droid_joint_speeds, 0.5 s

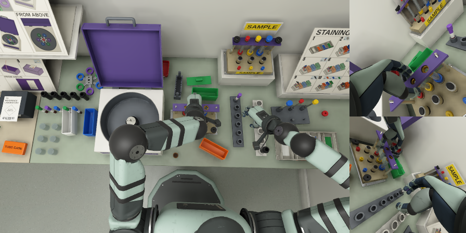R joints 154 53 37 131 43 -1 -43, 443 -200 177, 1 1 -100, 90 44 1, 34, tips 13 16 104, 20 63 105, 5 63 105, -8 34 55. L joints 135 1 51 109 50 5 16, 502 4 134, 1 -4 -100, -100 -1 -1, 41, tips 13 -12 104, 20 -66 105, 5 -66 106, -8 -34 54. Torso joints 667. Base. Camera 228 81 1036, 25 1 -97, 4 -100 0

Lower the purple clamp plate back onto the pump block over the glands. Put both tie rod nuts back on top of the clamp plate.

[-0.07, -0.48, 0.23, 0.09, -0.01, 0.11, 0.66, 0.58, 0.000, 0.000, 0.000, 0.000, 0.000, 0.000, 0.000, 0.000, 0.000, 0.000, 0.000, 0.000, 0.29, 0.42, 0.05, 0.52, 0.02, 0.00, -0.14, 0.50, 0.000, 0.000, 0.000, 0.000, 0.000, 0.000, 0.000, 0.000, 0.000, 0.000, 0.000, 0.000, 0.000, 0.000, 0.000, 0.000]
